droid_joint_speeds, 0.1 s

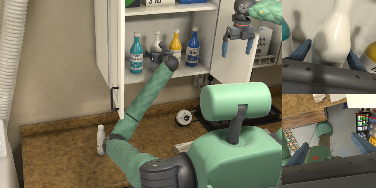R joints -5 133 45 118 -36 95 -130, 478 -260 721, 0 0 -100, 0 -100 0, 110. L joints 63 6 -43 97 -12 -78 -135, 957 -72 547, 100 2 -10, 2 -100 0, 88. Torso joints 868. Camera -681 593 1304, 81 -29 -51, -32 -95 3

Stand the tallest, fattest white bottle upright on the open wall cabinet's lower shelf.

[0.00, 0.00, 0.00, 0.00, 0.00, 0.00, 0.00, 0.00, -0.04, 0.03, -0.02, 0.24, -0.01, -0.19, -0.01, 0.20, 0.000]
